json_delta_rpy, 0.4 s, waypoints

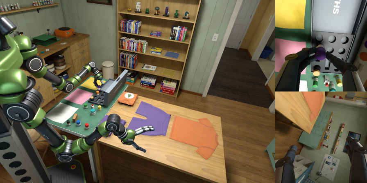R 624 -415 1121, 91 -27 -31, 38 26 89, 126, tips 0 -75 146, 12 74 147, -12 74 147. L 568 519 914, -1 -1 -100, 71 -70 0, 20, tips 0 18 145, 12 -20 147, -12 -17 146. Base. Camera 274 -916 1895, 38 72 -58, 90 -43 6

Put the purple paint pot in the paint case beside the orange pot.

{"right": {"position": {"x": -0.1, "y": -0.2, "z": 0.0}, "rotation": {"roll": 0.1, "pitch": 0.0, "yaw": 0.0}}, "left": {"position": {"x": 13.7, "y": 24.9, "z": -17.7}, "rotation": {"roll": 0.3, "pitch": -0.2, "yaw": 0.0}, "grip": 0.04, "thumb": {"thumb_x": 0.0, "thumb_y": -9.0, "thumb_z": -3.0}, "index": {"index_x": 0.0, "index_y": 9.9, "index_z": -3.0}, "middle": {"middle_x": 0.0, "middle_y": 6.7, "middle_z": -2.0}}}
